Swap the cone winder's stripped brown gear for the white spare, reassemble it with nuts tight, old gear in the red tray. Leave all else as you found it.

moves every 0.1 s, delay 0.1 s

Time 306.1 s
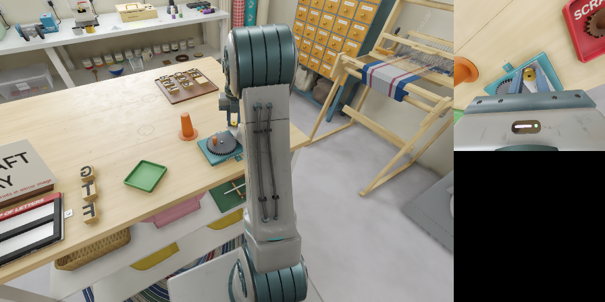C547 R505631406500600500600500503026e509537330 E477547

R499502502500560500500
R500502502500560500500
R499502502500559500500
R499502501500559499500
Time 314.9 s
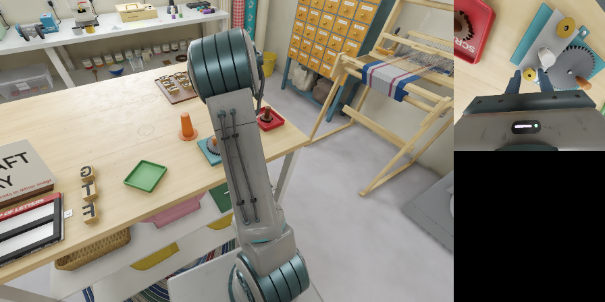C547 R505632406500600500473500404036e497539329 E477547

R500501502500441500500
R500502501500441500500
R499502501499441500500
R500501501499441500500
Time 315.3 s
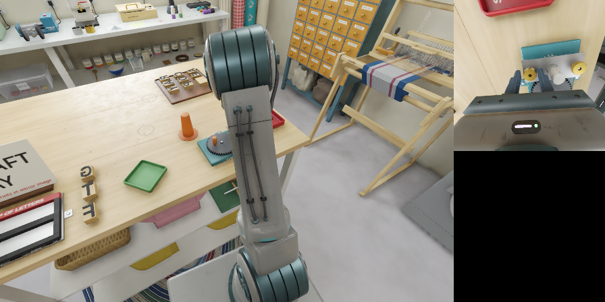C547 R505632407500600500553500415036e502537329 E477547

R500501501500441500500
R500501501500441500500
R499502501499441500500
R499502502499441500500
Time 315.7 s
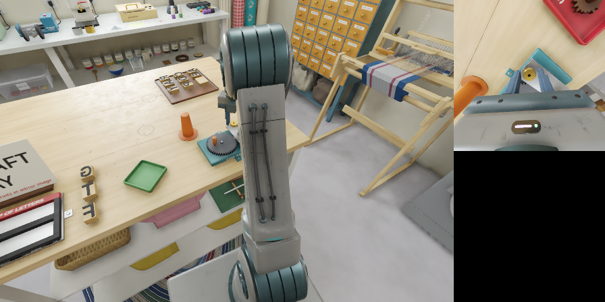C547 R505631406500600500598500482036e508537330 E477547

R499502501500441500500
R500501501500441500500
R500501501500441500500
R500502502499441500500
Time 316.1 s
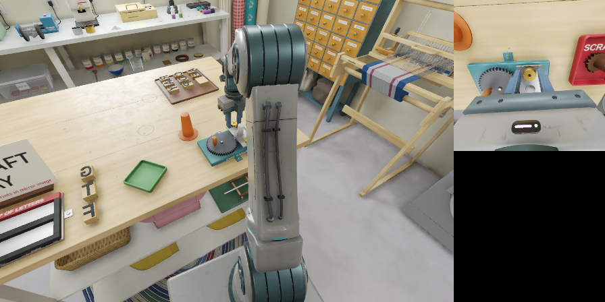C547 R505631407500600500579500561036e513536330 E477547

R500502501500441500500
R499501501500441500500
R499501501500441500500
R499502502499441500500
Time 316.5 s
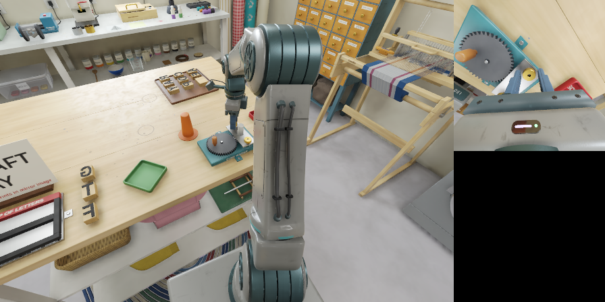C547 R505631406500600500519500598036e518537331 E477547

R500502502499441500500
R500502501500442500500
R500501501500442500500
R499501501500445500500
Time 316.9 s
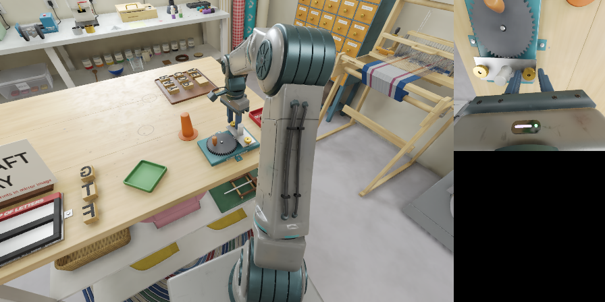C547 R505631406500600500432500574036e523537332 E477547

R499501502500464500500
R499502501500485500500
hold
R499502501500500500464
